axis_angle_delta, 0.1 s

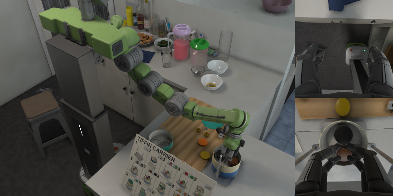R 129 -781 122, 0 0 -100, 100 -1 0, 16, tips 18 -16 147, 18 16 147, -18 16 147, -18 -16 147. L 459 263 151, 0 0 -100, 0 -100 0, 126, tips 18 74 147, 18 -74 147, -18 -74 147, -18 74 147. Base. Camera -746 -1049 1253, 56 50 -66, 64 -77 -5

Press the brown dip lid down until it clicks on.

right position: 0.0 -2.0 -0.6; rotation: -0.97 -0.19 -0.13 0.5; gripper: 1.2; thumb: 0.0 0.2 -0.1; index: 0.0 -0.1 0.0; middle: 0.0 -0.1 0.0; ring: 0.0 0.1 0.0
left position: 0.0 -0.1 0.0; rotation: 0.86 -0.51 0.00 0.1
base: 0.0 0.0 0.0
